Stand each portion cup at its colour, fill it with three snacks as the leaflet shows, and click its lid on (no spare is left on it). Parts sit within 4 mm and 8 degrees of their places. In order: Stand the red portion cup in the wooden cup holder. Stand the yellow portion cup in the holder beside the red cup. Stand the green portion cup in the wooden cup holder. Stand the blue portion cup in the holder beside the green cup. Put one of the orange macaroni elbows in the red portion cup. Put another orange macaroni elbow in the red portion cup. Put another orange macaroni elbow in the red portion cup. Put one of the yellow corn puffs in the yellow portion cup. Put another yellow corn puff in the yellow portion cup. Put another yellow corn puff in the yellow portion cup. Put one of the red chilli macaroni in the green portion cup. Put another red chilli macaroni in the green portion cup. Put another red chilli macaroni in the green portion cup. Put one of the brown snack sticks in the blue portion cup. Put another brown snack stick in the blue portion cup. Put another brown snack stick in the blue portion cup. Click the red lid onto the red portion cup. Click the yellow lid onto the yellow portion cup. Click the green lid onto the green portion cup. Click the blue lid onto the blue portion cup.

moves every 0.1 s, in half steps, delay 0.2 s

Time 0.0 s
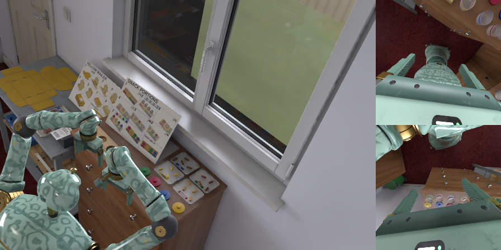C541 R476799472500600500414500551110e523780431 L439803522501600500586499449110e373776531

hold
R500494498 L498494499
R497482497e493480489 L497482497e496480491
R497468495502500500500e489462482 L497466495502500500500e494462483
R496452493e486450477 L496450493e494450477
R496446493e480446478 L497444495e497448474
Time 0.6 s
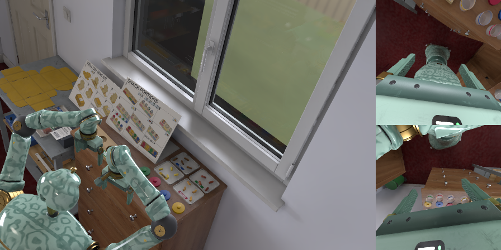C541 R476797473500600500414500551110e523778430 L439800522501600500586499449110e373774530

R500448498e481446482 L500448500e498450476
R500454502e486452487 L500456500e497454480
R500458500e489456490 L500460500e496458485
R500460500e491458490 L500460500e498460486
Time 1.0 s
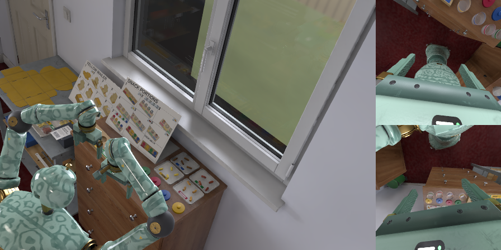C541 R476786471500600501414499551110e519767425 L439789521501600501586500449110e372763525

R500460500e489456488 L500458500e498458486
R500460500e489456490 L500460500e498458486
R500460500e489456490 L500460502e498458486
R500460502e490458492 L502460501e501460487
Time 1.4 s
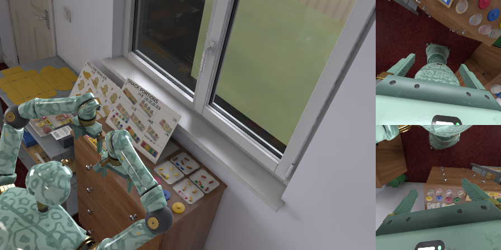C541 R476777472500600501414500551110e517758423 L439781521501600501586500449110e372754521

R501468504e495460495 L502468501e500462492
R503482503500500500500e501472498 L501482504e498472499
hold
L500500502
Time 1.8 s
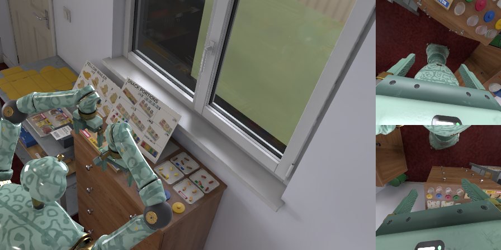C541 R476770472500600501414500551110e515748421 L439773522501600501586500449110e372746519

hold
hold
hold
hold
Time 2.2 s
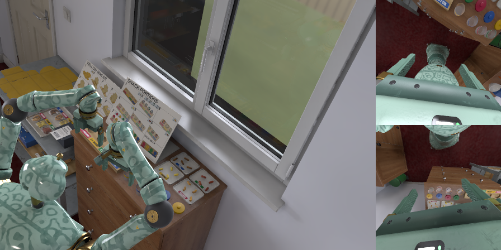C541 R477770473500600501414499551110e515747421 L439773523501600501586500449110e372744519

B503503502
B507506504
B510509506
L499500502498500500500 B513512508
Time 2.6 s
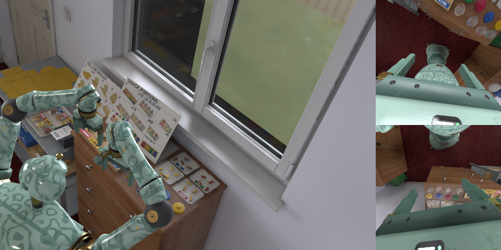C541 R476769474500600501414499551110e515747423 L438773524501600501586500449110e371744520

B516515510
R498498500 B519517512
B521520514
B523522516
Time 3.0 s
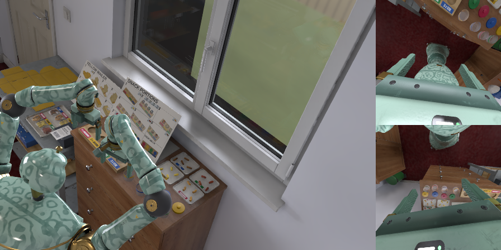C541 R473769483500600501413499549110e514747432 L434773532500600500587500452110e368744526

B526524517
B527525517
B528526517
B528527518
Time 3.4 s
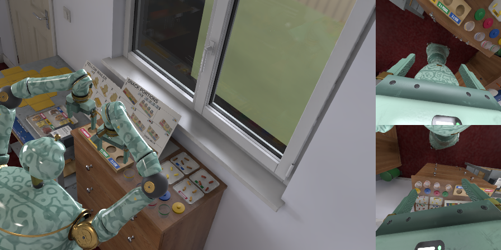C541 R467769500500600501410499545110e510747450 L426773547500600500590500456110e361744537

B528526518
B527525517
B526525517
B524523516
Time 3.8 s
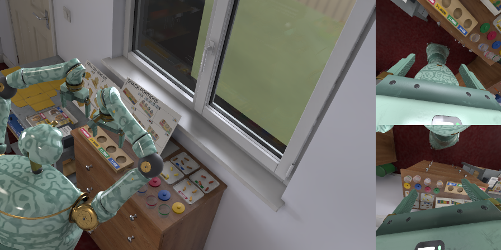C541 R459769520500600501408500540110e505747471 L416773564501600500592500460110e351744550

B522521515
B521519513
B518517511
B515514509
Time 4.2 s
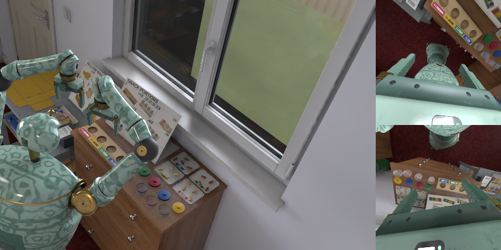C541 R451769535500600501407500536110e500747490 L406773578501600500594500465110e342744562

B511510507
R501498496500500500500 B508507505
B505504503
hold
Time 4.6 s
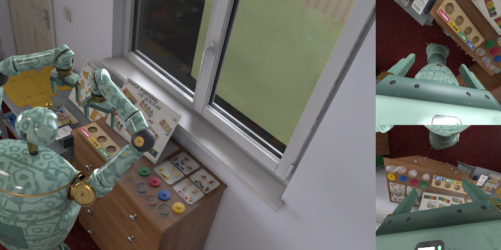C541 R447769545500600501406500533110e495747502 L400773586501600500594500467110e336744569

R500500498
hold
hold
hold
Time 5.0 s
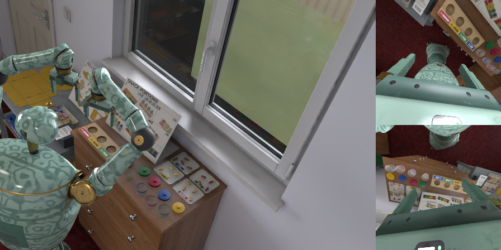C541 R447769545500600501406500533110e495747503 L400773587500600500595500467110e335744570

R526528487500508500466 L476500494500486500500
R555560473500520500500 L449498486500470500500
R575580462500544500500 L431498481500458500500
R582588458500568500500 L420498479500450500500
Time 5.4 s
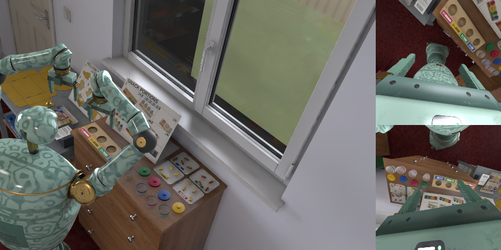C541 R450774544500600501407500537077e497749502 L397774586501600500597500474110e333744570

R586594457500580500500 L414498481500448500500
R586596457498584500500 L414498481498448500500
R586596457498584500500 L423498481499454502500
R588598457498584499500 L438498485499462502500
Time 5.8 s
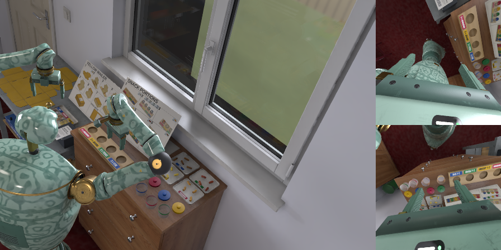C541 R468793536499600501436499577076e514765491 L380773582501600501600499509110e317745569

R590596458498584499500 L465498491499478502500
R590596458500584498500 L487498497500492500500
R588596459500584498500
R587598459500584498500
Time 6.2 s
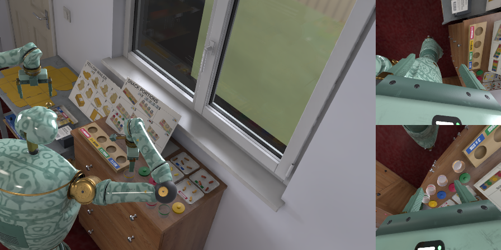C541 R487814527499600500493499600076e523787474 L369773579501600500595499532110e305747566

R587600459498584499500
R581600461498580499500e470566423 L500500498
R566594468500564498500e468542432
R546578478499542496500e475530451
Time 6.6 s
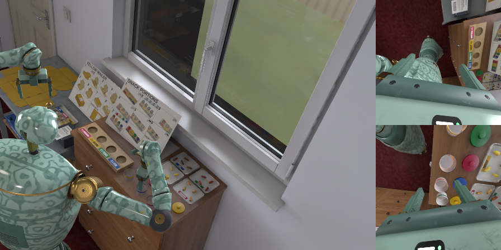C541 R505836519498600500552501586076e521808457 L370773579501600500595499532110e305747566

R524546490499522496500
R510514498
hold
hold
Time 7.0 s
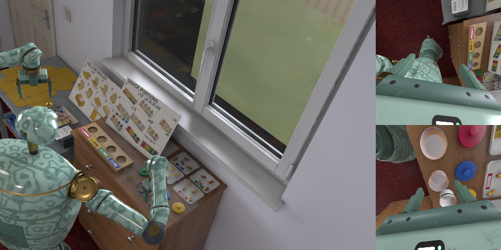C541 R513849515500600500573500568076e516816446 L370773579501600500595499532110e305747566

hold
hold
R496522501
R494544501
R496552499
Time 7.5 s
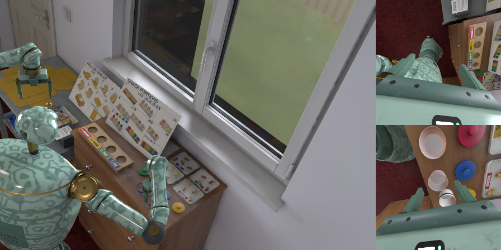C541 R513850515500600500573500569076e516815446 L370773579501600500595499532110e305747566

R498544499
R498526499
hold
hold
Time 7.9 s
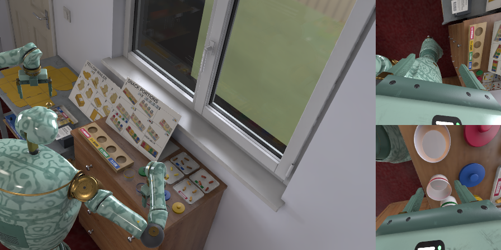C541 R512860515500600499573500569076e515817444 L370773579501600500595499532110e305747566

hold
hold
R500498500500500500476
hold
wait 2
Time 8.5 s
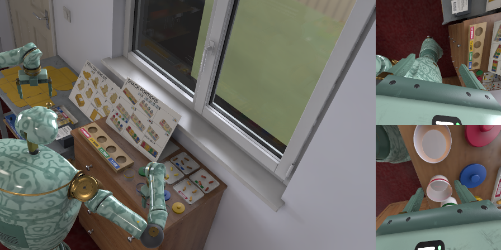C541 R512860515500600500573500569055e515818444 L370773579501600500595499532110e305747566

R500494500
R500462500e504500509
R495430505
R474418534
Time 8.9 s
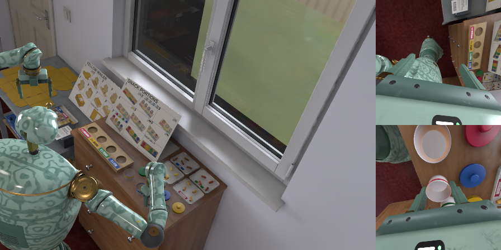C541 R512859515500600500573500569055e515817444 L370773579501600500595499532110e305747566

R448426563
R431452586
R422476599
R417492602
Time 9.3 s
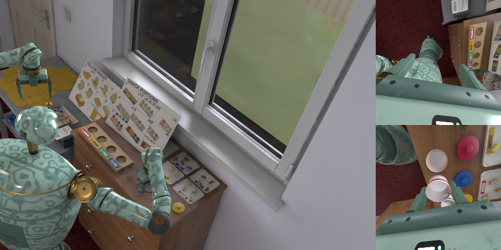C541 R503842526501600499573500569055e522806460 L370773579501600500595499532110e305747566

R415498602503502503500
R415500602
R415500604e480450631
R415500602
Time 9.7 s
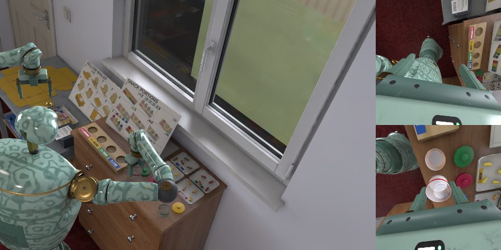C541 R489841545501600499573500568055e525793480 L370773579501600501595499532110e305747566

R415500602
R415500602
R415502602
R417502604
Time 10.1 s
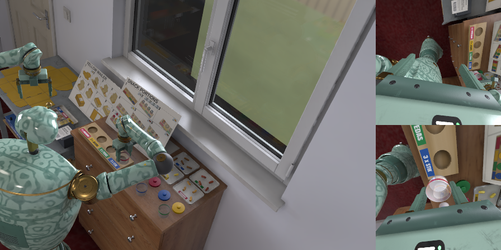C541 R471841567501600499573500568055e518784508 L370773579501600500595499532110e305747566

R415500604
R415500604
R415500602
R417500602
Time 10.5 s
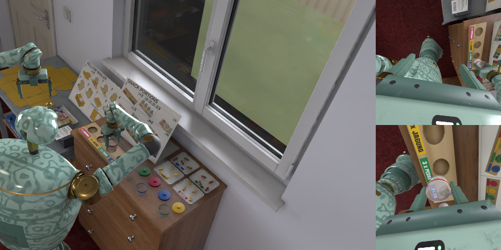C541 R454841588500600499573501568055e503782532 L370773579501600500595499532110e305747566

R417502602
R417504604
R421508601
R429512586
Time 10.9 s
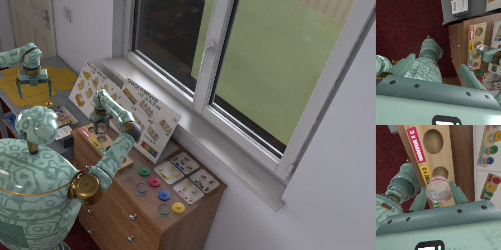C541 R434842612500600498573501568055e473785553 L370773579501600500595499532110e305747566

R447516565
R470512537
hold
L501498498
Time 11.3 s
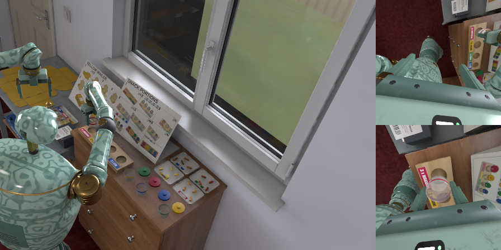C541 R423844626500600499573501568055e451790559 L369773579501600500595499532110e305747566

hold
R500504500
R500526500
R503548497
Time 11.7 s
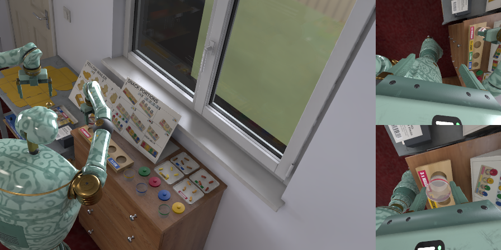C541 R422845627500600500573500568055e448792559 L370773579501600500595499532110e305747566

R503548497
R502536500
R500526500
R500522498
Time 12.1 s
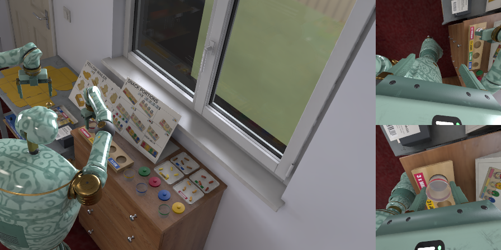C541 R423853626500600500573500568055e450796560 L370773579501600500595499532110e305747566

R500512498
hold
hold
R500500500
